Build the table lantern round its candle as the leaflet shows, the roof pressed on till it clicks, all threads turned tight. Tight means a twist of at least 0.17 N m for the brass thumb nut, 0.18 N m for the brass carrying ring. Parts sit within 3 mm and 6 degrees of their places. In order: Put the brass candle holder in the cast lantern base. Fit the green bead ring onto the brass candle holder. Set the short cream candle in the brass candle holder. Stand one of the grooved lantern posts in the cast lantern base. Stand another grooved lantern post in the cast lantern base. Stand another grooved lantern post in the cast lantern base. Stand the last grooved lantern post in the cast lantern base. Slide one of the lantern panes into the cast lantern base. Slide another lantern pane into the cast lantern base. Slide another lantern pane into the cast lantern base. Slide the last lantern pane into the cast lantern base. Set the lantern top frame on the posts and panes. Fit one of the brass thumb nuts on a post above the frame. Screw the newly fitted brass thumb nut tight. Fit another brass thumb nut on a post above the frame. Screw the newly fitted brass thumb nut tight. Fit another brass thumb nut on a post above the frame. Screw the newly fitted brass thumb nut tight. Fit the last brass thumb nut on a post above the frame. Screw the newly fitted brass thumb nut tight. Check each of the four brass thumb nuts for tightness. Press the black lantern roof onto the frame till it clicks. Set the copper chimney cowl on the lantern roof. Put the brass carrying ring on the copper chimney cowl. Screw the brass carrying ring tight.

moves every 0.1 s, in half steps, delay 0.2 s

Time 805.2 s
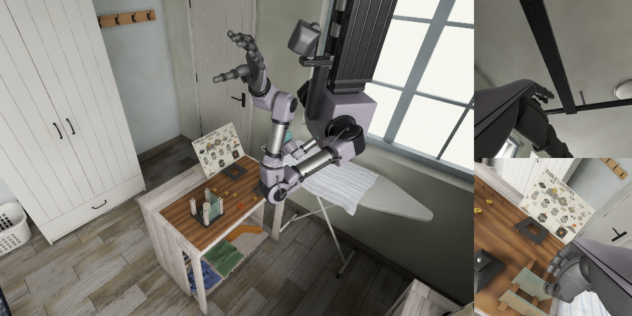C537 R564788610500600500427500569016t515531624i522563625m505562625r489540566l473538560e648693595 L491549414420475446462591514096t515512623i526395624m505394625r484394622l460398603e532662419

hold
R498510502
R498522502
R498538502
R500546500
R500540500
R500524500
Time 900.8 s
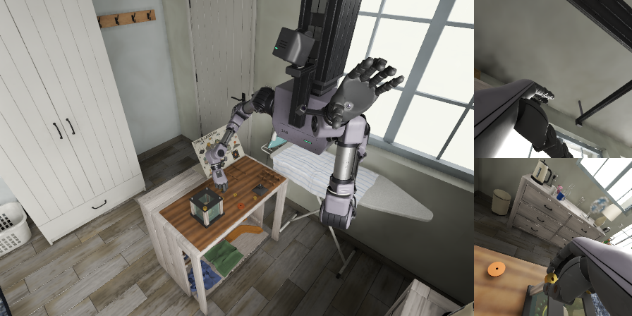C537 R477779537499600499553500415016t515529624i522559625m505561625r488542556l472540551e507684608 L551549361473475407462591486096t515512623i526395624m505394625r484394622l460398603e579662390

R486490478502416498500
R488498478504422498500
R490512480504428500500
R492526484504442500500
R496530492504468500500
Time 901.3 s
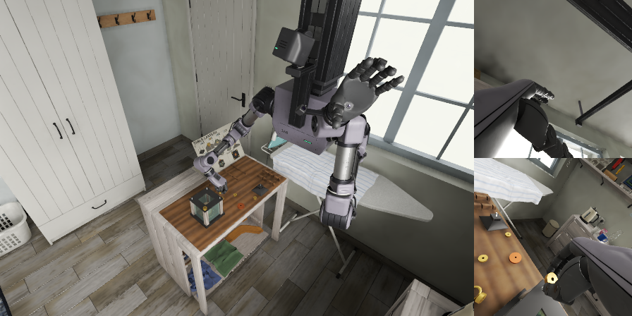C537 R474777531500600498596500472016t515529624i522559625m505561625r488542556l472540551e506702589 L551549361473475407462591486096t515512623i526395624m505394625r484394622l460398603e579662390

R500526498504486500500
R502516502
hold
Rt503520493i499490497r500501500l500501500
hold
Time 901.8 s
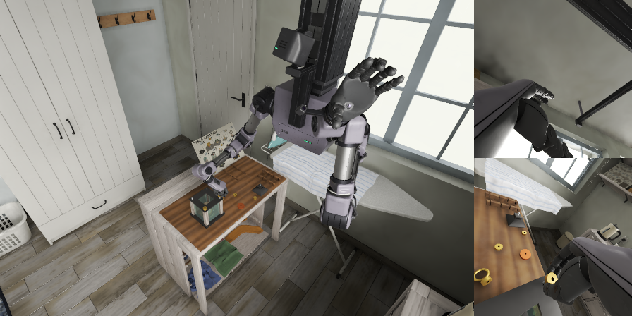C537 R474782529500600499600500493016t515529624i522559625m505561625r488542556l472540551e510712573 L551549361473475407462591486096t515512623i526395624m505394625r484394622l460398603e579662390

hold
R498504502
R498508502
R498512502
R500514502
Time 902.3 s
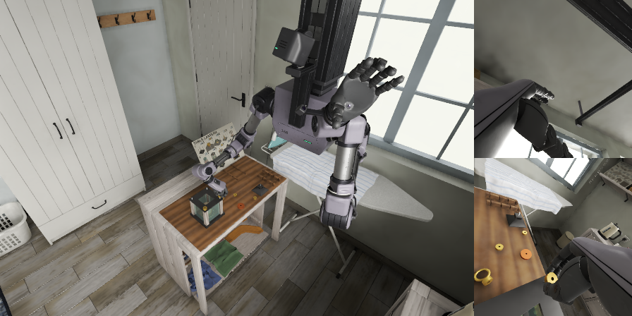C537 R474783529500600500600500493016t515530624i522560625m505561625r488543556l472540551e510712573 L551549361473475407462592486096t515512623i526395624m505394625r484394622l460398603e579662390

R500512500
R500510500
R500506500
hold
hold
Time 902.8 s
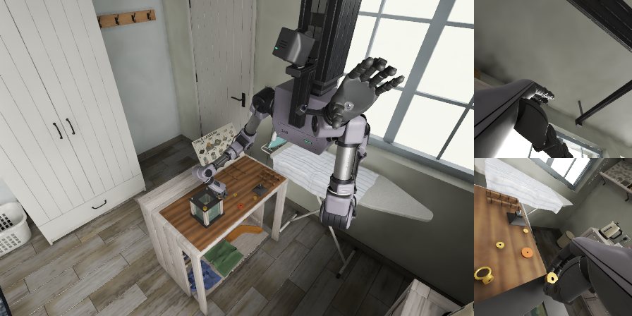C537 R473786529500600500600500493016t515530624i522560625m505561625r488543556l472540551e510713571 L551549361473475407462591486096t515512623i526395624m505394625r484394622l460398603e579662390

R500502500500528500500
R502502500500558500500
R502502500500586500500
R502502498500604500500
R502502498500604500500
R502502498498590500500
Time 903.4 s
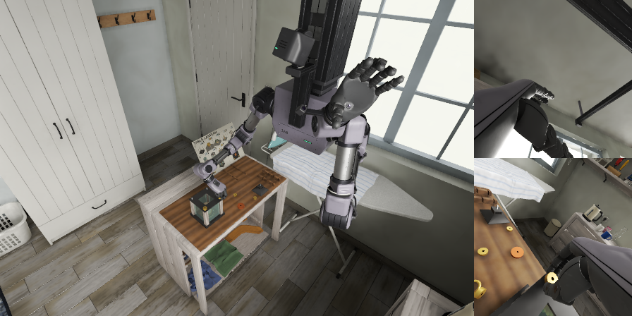C537 R474786529500600501591500458016t515530624i522560625m505561625r488543556l472540551e509708581 L551549361472475407462592486096t515512623i526395624m505394625r484394622l460398603e579662390

R500500500498554500500
R500500500
hold
hold
R500502500t501510498i500495499m500495498
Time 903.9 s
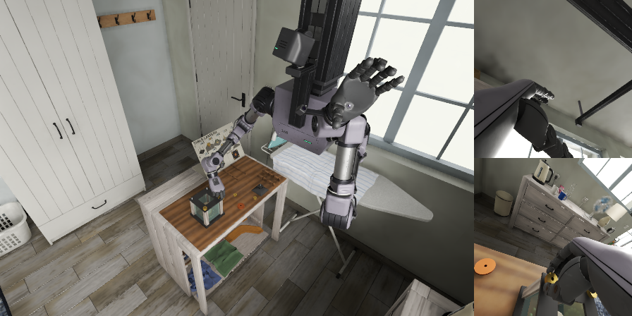C537 R474786529501600501549500413016t515530624i522559625m505561625r488543556l472540551e512699595 L552549361472475407462592486096t515512623i526395624m505394625r484394622l460398603e579662390

Rt500499500i500499500m500499500
R500502500500502500500i500501500m500501500
hold
Rt500500499i500501500m500501500
Rt500499500i500501500m500501500
Rt500495500i501505500m500505500
Rt501491501i501513500m500511500r500498504l500498504
Rr500499505l501497505
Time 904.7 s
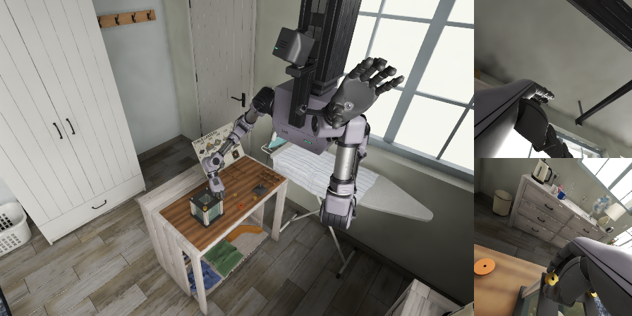C537 R474786529501600500548500412021t514527623i522562626m505563625r488543556l472540551e512699596 L551549361473475407462592486096t515512623i526395624m505394625r484394622l460398603e579662390

Rt500496500i501507499m500506500r500499505l501498506
Rt500501500r500499505l500499505
Rt500501500r500499505
Rr500499504
R500498498
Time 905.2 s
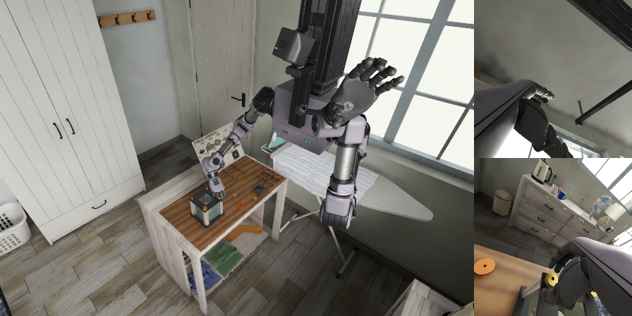C537 R474786529501600500548500412038t515520624i523573625m505574625r489541563l473538558e512699596 L551549361473475407462591486096t515512623i526395624m505394625r484394622l460398603e579662390

R500498496
R500498494
R500496494
R500496496i500500501
R500498494
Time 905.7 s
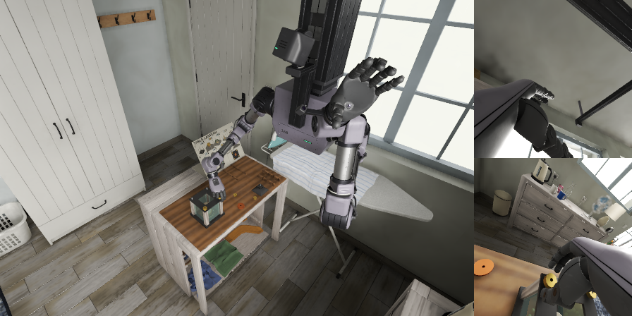C537 R474786528501600500548500412038t515520624i523573625m505574625r489540566l473538559e512699595 L551549361473475407462591486096t515512623i526395624m505394625r484394622l460398603e579662390

R504498492
R510500492
R520500496t500501500
R526500494
R526500488t501504500
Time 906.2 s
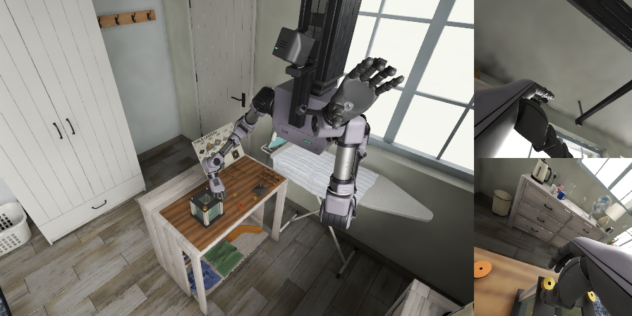C537 R475785526500600500548500412041t515518624i523573626m505574625r489540566l473538559e513700595 L551549361473475407462591486096t515512623i526395624m505394625r484394622l460398603e579662390

R520500480t501506500
R512500474t501508499
R499500470t499509499
R489500470t498509499
R478500476t495506499
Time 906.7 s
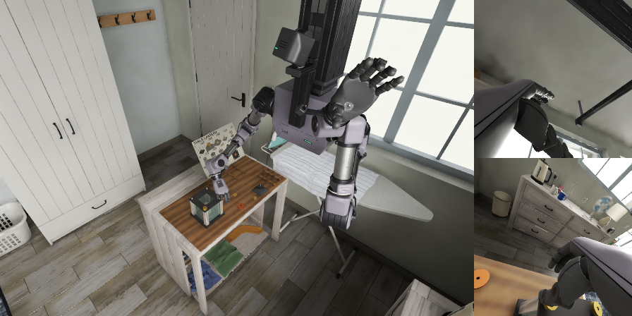C537 R480785523501600501548500412041t518518625i523573626m505574625r489540566l473538559e518703593 L552549361473475407462592486096t515512623i526395624m505394625r484394622l460398603e579662390

R470498489
R472500501t497499500
R476500510t498496501
R482500518t499495501
R490500526t500493501
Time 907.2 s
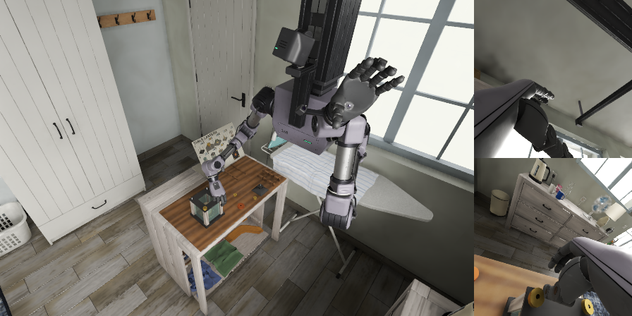C537 R475785519501600500548500412032t514527623i523573626m505574625r489540566l473538559e516705589 L551549361473475407462591486096t515512623i526395624m505394625r484394622l460398603e579662390

R501502530t500491501
R511502530t502490501
R520502522t503492501
R528502511500500500500t504496501
R528502499t504500500
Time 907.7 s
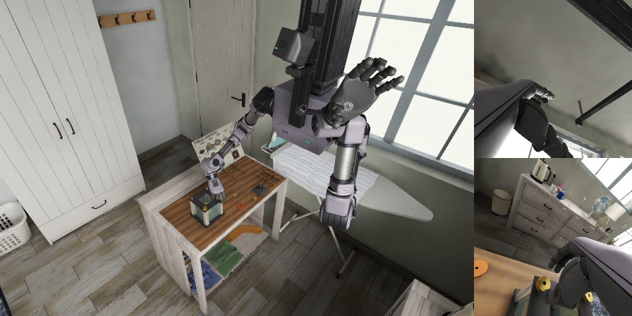C537 R474785525500600500549500413040t511518624i523573626m505574625r489540566l473538559e513702593 L551549361473475407462591486096t515512623i526395624m505394625r484394622l460398603e579662390

R524500490t503502500
R518500482t502505500
R510500476t501505500
R501500472t499507500
R489500472t498509499
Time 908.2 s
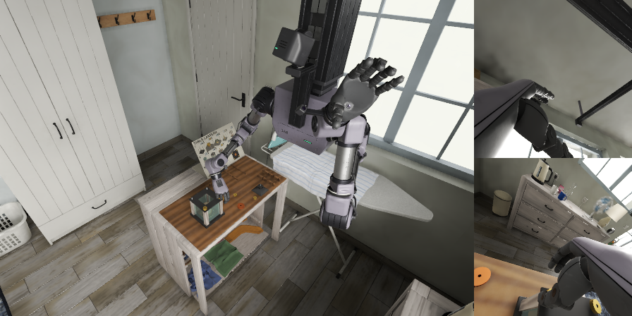C537 R480786524500600501548500413045t517514625i523573626m505574625r489540566l473538559e517702594 L551549361473475407462592486096t515512623i526395624m505394625r484394622l460398603e579662390

R480500478t495509499
R470500483t494508499
R464500493
R468500509t492498500
R478502522t493495500
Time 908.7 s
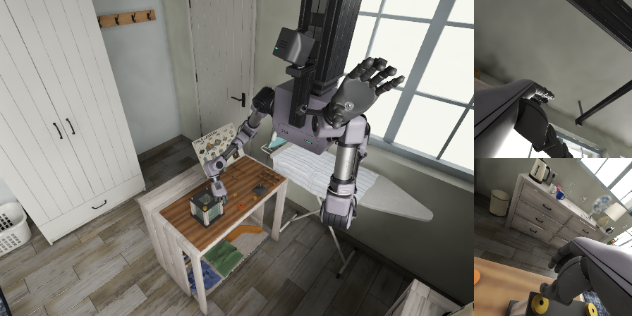C537 R477786519500600500548500412031t519527624i523573626m505574625r489540566l473538559e517705589 L552549361473475407462592486096t515512623i526395624m505394625r484394622l460398603e579662390

R490500526t495493501
R501502530t498491501
R510502526t501493501
R518502520t503493501
R526502514t506496501
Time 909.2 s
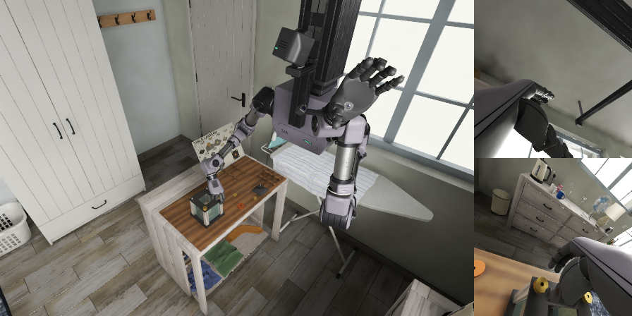C537 R473786524500600500549500413036t509523624i523573626m505574625r489540566l473538559e513703592 L551549361473475407462591486096t515512623i526395624m505394625r484394622l460398603e579662390

R528500501t507499500
R526500492t507503500
R520500482t506506500
R512500474t504508500
R501500472t501508499
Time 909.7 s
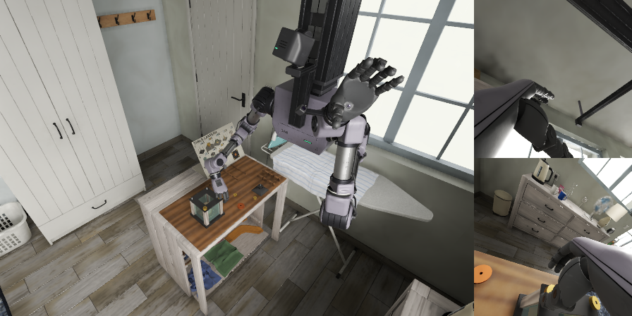C537 R479786525500600501549500413045t515513625i523573626m505574625r489540566l473538559e516701595 L551549361472475407462592486096t515512623i526395624m505394625r484394622l460398603e579662390

R489500472t499509499
R480500478t496508499
R470500485
R470500499t493500500
R474500510t494496501
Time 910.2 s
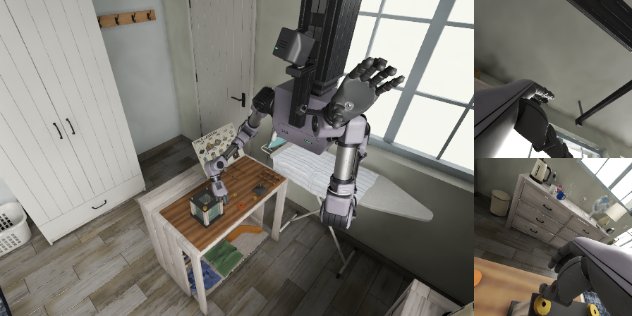C537 R478786519500600500548500412032t520526623i523573626m505574625r489540566l473538559e518705590 L552549361473475407462592486096t515512623i526395624m505394625r484394622l460398603e579662390

R478500520t494493501
R486500526t496491501
R499502530t498489501
R511504530t501489501
R511504528t503491501
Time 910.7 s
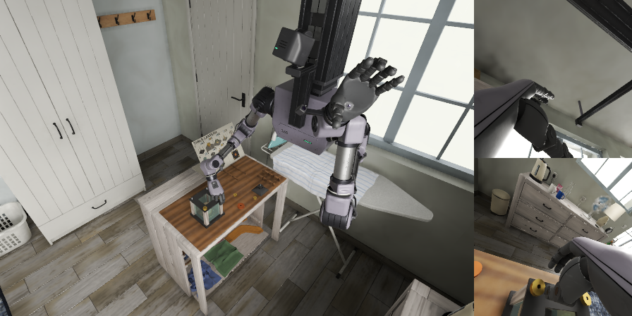C537 R473785522500600500549500413032t511526623i523573626m505574625r489540566l473538559e513704590 L551549361473475407462591486096t515512623i526395624m505394625r484394622l460398603e579662390

R503504528t506495501
R494504520t504500501
R496502510t502503500
Rt501505500
hold
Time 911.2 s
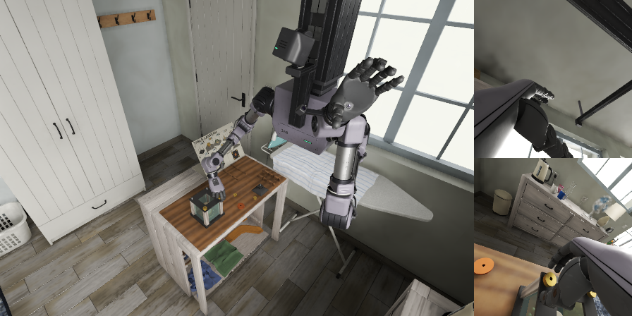C537 R473786528500600500548500413043t515516625i523573626m505574625r489540566l473538559e512700595 L551549361472475407462591486096t515512623i526395624m505394625r484394622l460398603e579662390

hold
hold
R502498492
R508496484
R518496486
R524498494
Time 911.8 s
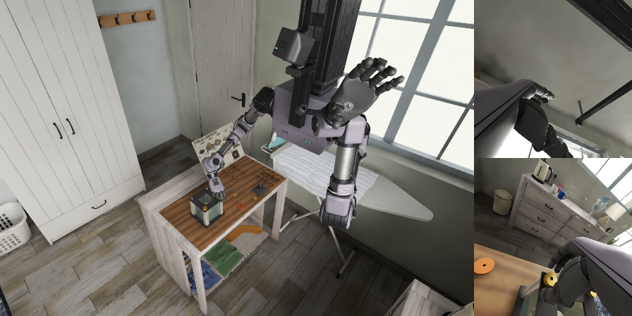C537 R474786528500600500548500413038t515520625i523573626m505574625r489540566l473538559e512700595 L551549361473475407462591486096t515512623i526395624m505394625r484394622l460398603e579662390

R528500491
R526500484t501505499
R516500476t501507499
R505500472t500509499
R493500470t499509499
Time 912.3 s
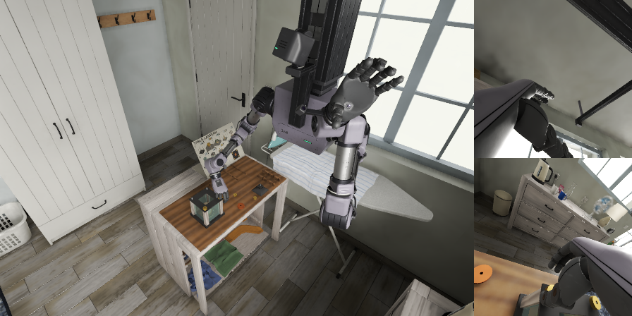C537 R479786525500600501549501413044t515515625i523573626m505574625r489540566l473538559e517702594 L551549361472475407462592486096t515512623i526395624m505394625r484394622l460398603e579662390

R483500472t497508499
R474500478t494507499
R468498489t492502499
R472500505t494498500
R478500514t499495501
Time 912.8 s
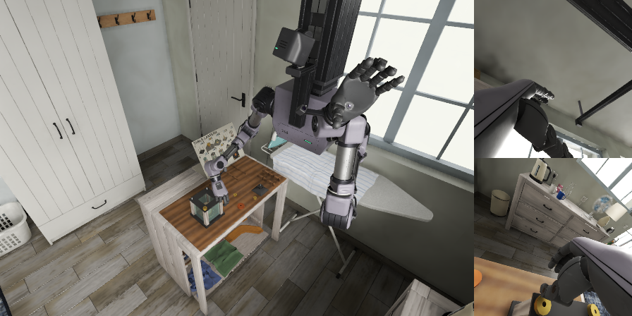C537 R478786519500600500548500412032t518527623i523573626m505574625r489540566l473538559e518706589 L552549361473475407462592486096t515512623i526395624m505394625r484394622l460398603e579662390

R486500522t500493501
R494500526t502493501
R506502526t502492501
R516502526t504492501
R526502518t505495501
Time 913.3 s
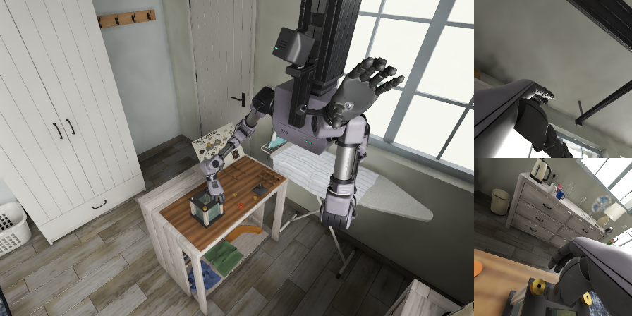C537 R473786522500600500549500413034t512525623i523573626m505574625r489540566l473538559e513703591 L551549361473475407462591486096t515512623i526395624m505394625r484394622l460398603e579662390

R528502507t506499501
R526502494t504502500
R522500486t502504500
R516500478t500505500
R506500474t499505500
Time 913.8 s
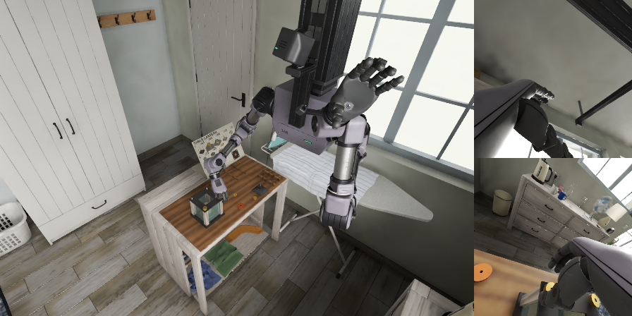C537 R478786526500600500548500413044t517515625i523573626m505574625r489540566l473538559e516701594 L551549361472475407462592486096t515512623i526395624m505394625r484394622l460398603e579662390

R493500472t498507499
R484500474t497507499
R474498480t494506499
R468498491t493502500
R470500507t493498500
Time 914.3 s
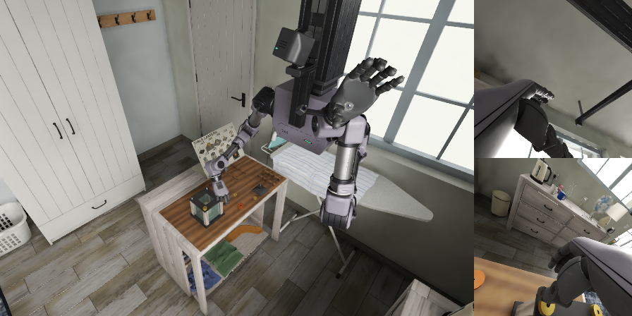C537 R480786521501600501548500412037t521522624i523573626m505574625r489540566l473538559e519705590 L552549361473475407462592486096t515512623i526395624m505394625r484394622l460398603e579662390

R476502516t495495500
R486502522t497494501
R495502528t499492501
R505502530t501491501
R513502528t503491501
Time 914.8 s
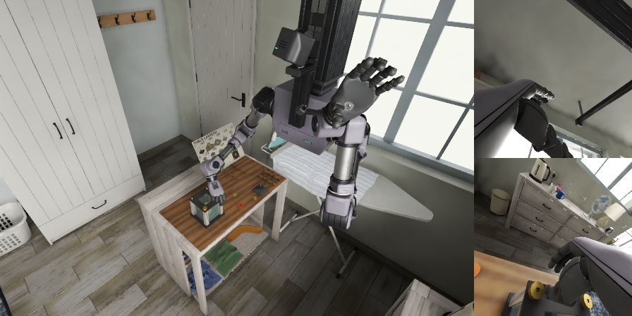C537 R473786521500600500548500413032t512527623i523573626m505574625r489540566l473538559e514704589 L551549361473475407462591486096t515512623i526395624m505394625r484394622l460398603e579662390

R509504528t505494501
R498504526t505498501
R492502516t503502500
Rt501504500
hold
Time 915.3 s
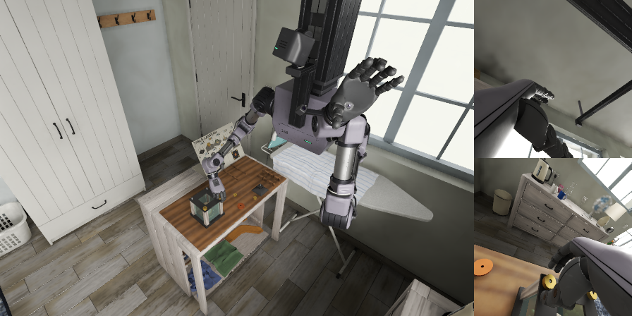C537 R474787528500600500549500413042t514516625i523573626m505574625r489540566l473538559e512700595 L551549361472475407462592486096t515512623i526395624m505394625r484394622l460398603e579662390

hold
hold
R502500498t500502500i500497500m500498500
R502500498500498500500i500498500m500499500
Rt500508498i500495499m500497499r500500499
R500500500500494500500t500502500i500499500m500499500r500500501
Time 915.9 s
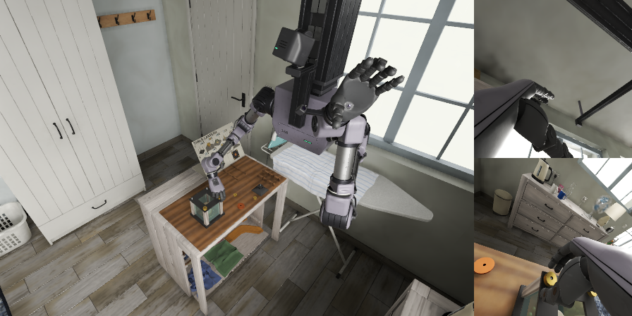C537 R474787529500600500548500413038t515520625i523573626m505573625r489540566l473538559e512700595 L551549361473475407462591486096t515512623i526395624m505394625r484394622l460398603e579662390

R500500502500476500500t500503500i500497500m500499500
R500500500500452500500t501508498i500495499m500496499r500500499l500500498
R498500500500430500500t500499500i500500499m500501500r500499500l500500501
R500500500500416500500i500502500m500499500l500500501
R500500500500408500500t499495501r500500501
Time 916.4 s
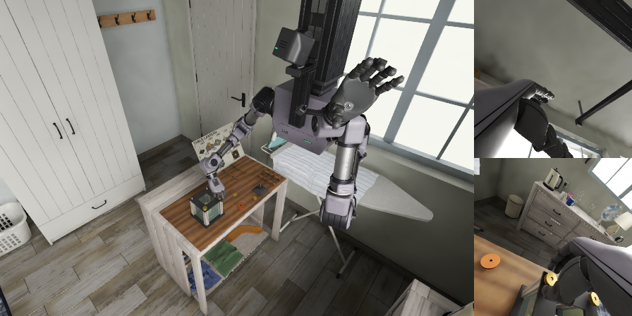C537 R474787529500600500564500423028t515526624i522568625m505571625r489540566l473538559e511702591 L551549361473475407462591486096t515512623i526395624m505394625r484394622l460398603e579662390

R500500500502406500500m500499501
R498500500502414498500
R498500498502426498500
R500498500502454500500
Rt500501500
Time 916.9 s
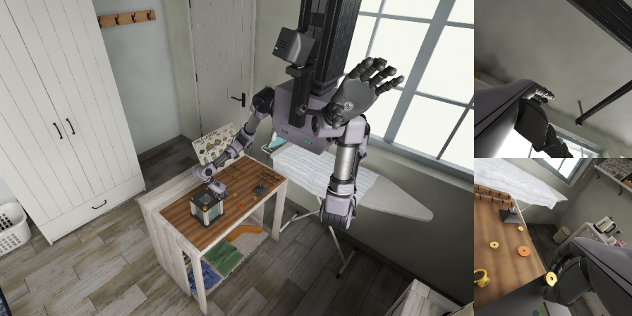C537 R473787529500600499600500492031t515523624i523570625m505570625r489540566l473538560e510713571 L552549361473475407462591486096t515512623i526395624m505394625r484394622l460398603e579662390

R500500502
R500502498502500500500
hold
R500500500
hold
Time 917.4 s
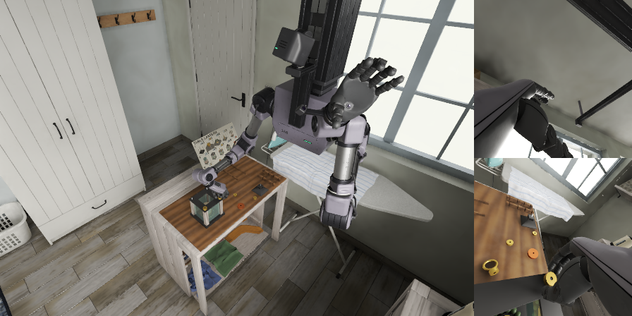C537 R473787529500600500599500512031t515524624i523570625m505570626r489540566l473538560e512716565 L551549361473475407462591486096t515512623i526395624m505394625r484394622l460398603e579662390

hold
Rt500503500i500497500m500496500
R500500502500502500500t500505500i500495500m500494500
hold
R500500502500502500500t500505500i500495500m500494500
R500500500500502500500t500499500i500495500m500494500
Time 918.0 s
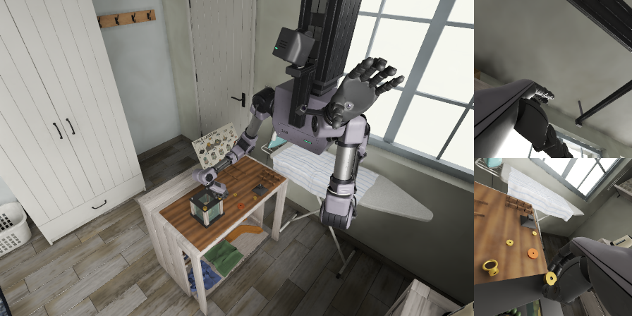C537 R473787529500600500599500511024t515527624i522566625m505565626r489540566l473538560e512715565 L551549361473475407462591486096t515512623i526395624m505394625r484394622l460398603e579662390

R500500502500506500500i500495500m500494500
R502500500500528500500i500495500m500499499
R500500500500554500500t500505499i500499499m500497498
R498500500500582500500t501512497i500497498m500495497r500500498l500500498
R498500498498600500500t502517495i500494497m500491496r500500497
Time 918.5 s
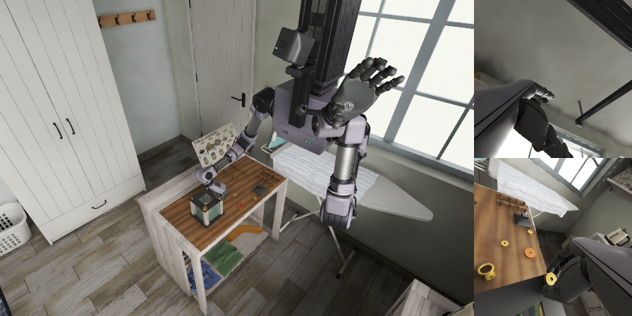C537 R474787529500600500600500497020t515526625i522560626m505561626r489540566l473538560e511714568 L552549361472475407462592486096t515512623i526395624m505394625r484394622l460398603e579662390

R500500498498608500500t502517495i499492498m500489496l500500497
R500498498498610500500r500500497
R500498498498610502500r500500497l500500498
R498500498498612502500t501516496l500500498
R498500498498610502500m500489495r500500497l500500498
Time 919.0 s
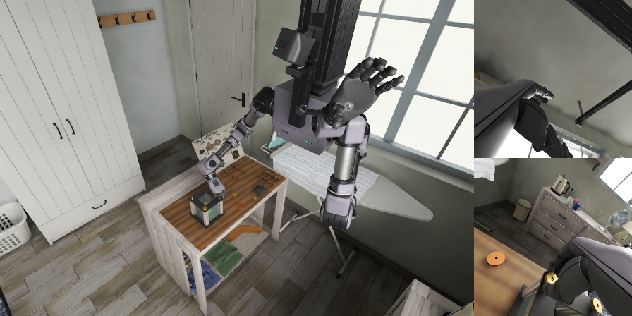C537 R474787529500600501559501419016t515530624i522560625m505561626r489540562l473538557e510703590 L551549361472475407462592486096t515512623i526395624m505394625r484394622l460398603e580662390

R498500500498608502500
R498500500498604502500r500501497l500501498
R498498500500602502500
R498498500500598502500
R498500500500600504500t500515495r500501498l500501498
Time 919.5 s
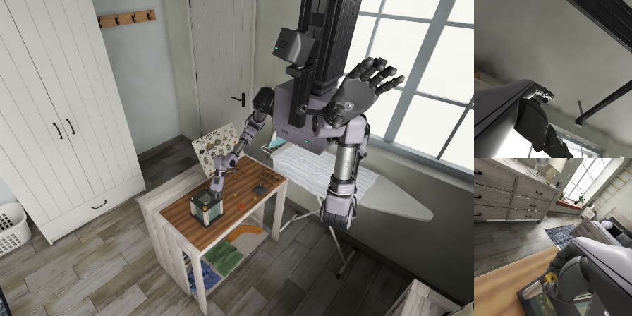C537 R474787528501600500466501406016t516530624i522560625m505561626r488541558l473538554e529698600 L552549361472475407462592486096t515512623i526395624m505394625r484394622l460398603e580662390

R498500502502602504500
R498500502502604502500
R498500502502606502500
R498500502502606502500r500501500l500501499
R498500502502610502500
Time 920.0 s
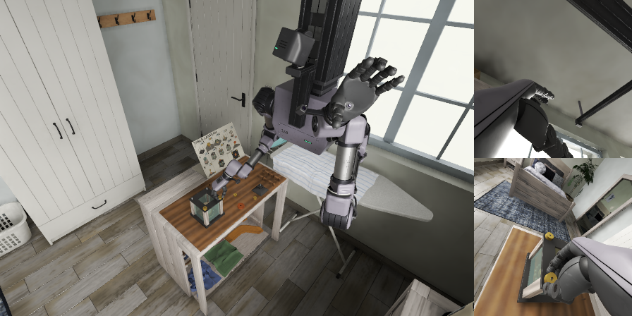C537 R473787528501600499405501470016t515530624i522560625m505561626r488542556l472539552e553707585 L552549361472475407462592486096t515512623i526395624m505394625r484394622l460398603e580662390

R500498504502610502500
R500498504502610500500
R500500504502608500500t501515496i500494498m500490496
R502500504502608498500t502516495m500489495
R502498502502610498500t502511497i500497498m500491496
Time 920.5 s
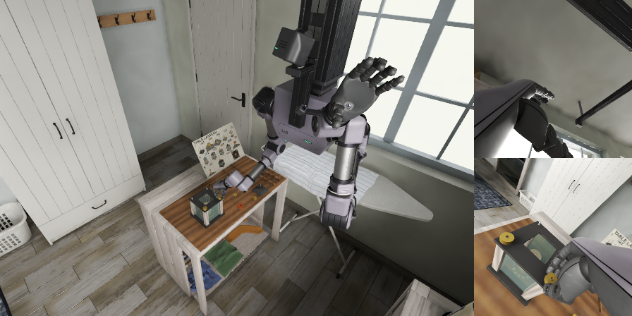C537 R472787528500600499423501564016t514529624i522559625m505561626r488543556l472540551e556715563 L551549361473475407462591486096t515512623i526395624m505394625r484394622l460398603e579662390

R502498502502604498500t503513497i500496499m500490496
R504498502502596498500t505515496i500495498m500489495
R504498502502572498500t507517496i500494498m500488495
R500498500502536498500t507517495i499492497m500491496
Rt508517495
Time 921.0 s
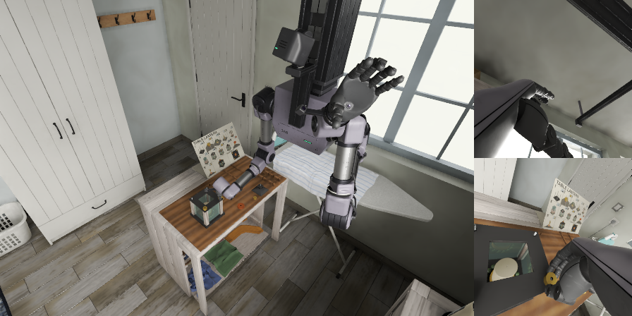C537 R473787529499600500503500600016t511529624i522560625m505560625r488543556l472540551e540721548 L551549361473475407462591486096t515512623i526395624m505394625r484394622l460398603e579662390

hold
hold
Rt509517495
hold
R496498498t510518495
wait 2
Rt508513497i499494498m500493497
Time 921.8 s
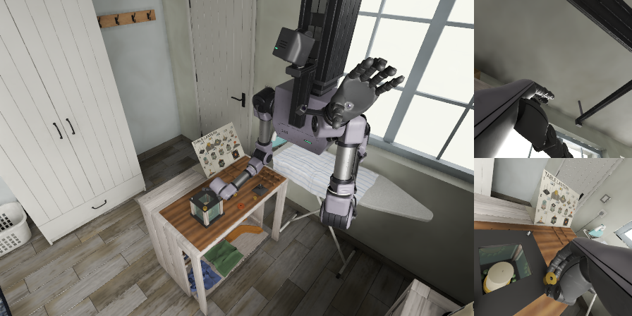C537 R473787529500600500512499599016t511529624i522560625m505560625r488543556l472540551e536721547 L552549361473475407462592486096t515512623i526395624m505394625r484394622l460398603e579662390

Rt503505499i500498499m500498499
Rt499500500i500501500m500501500
R496498500t500499500
R496498500i500501500
Rt501499500m500500499
Rt501497500i500503500m500502500
Rt502494500i501507500m500508499r500499503l500499502
Rt503493500i501509500m500512499r500499505l500499504
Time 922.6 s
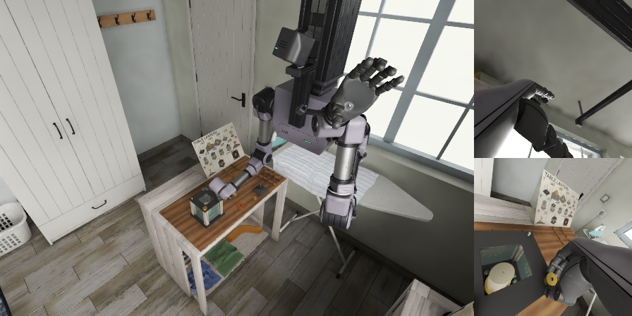C537 R472787529500600500512500599021t511527624i522562625m505563626r488543556l472540551e536721547 L551549361473475407462592486096t515512623i526395624m505394625r484394622l460398603e579662390

Rt503496500m500509499r500499505l500499505
Rt502499500i500504500m500503500r500499505l500499505
Rt501501500r500499505l500499504
Rr500499504l500499503
Rl500499502
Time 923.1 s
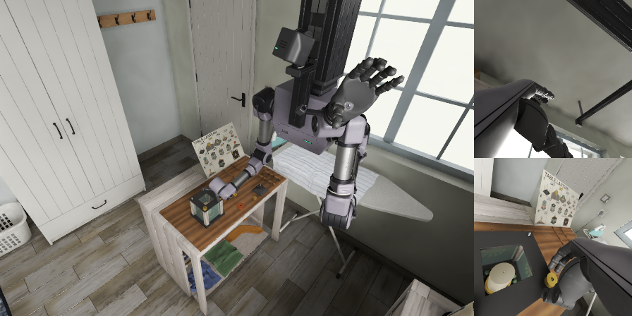C537 R472787529500600500512500599037t514520624i523571625m505574625r488542562l473539556e535721547 L551549361473475407462592486096t515512623i526395624m505394625r484394622l460398603e579662390

Rr500499501
hold
R500498500
R500488500
R500476500
R500456504
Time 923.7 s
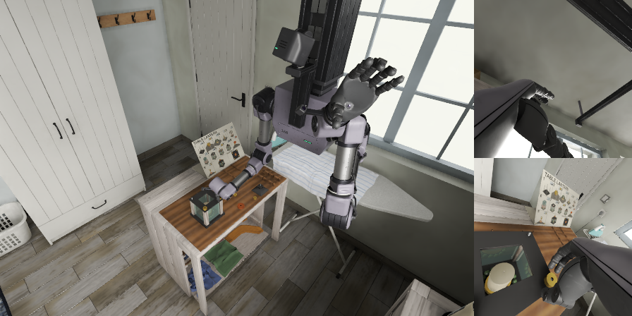C537 R472786529500600500512500599036t514521624i523572625m505572625r489540566l473537559e536721547 L551549361473475407462592486096t515512623i526395624m505394625r484394622l460398603e579662390

R498446512
R495460542500498500500
R491488574500496500500
R500524594500496500500
R512550596500496500500
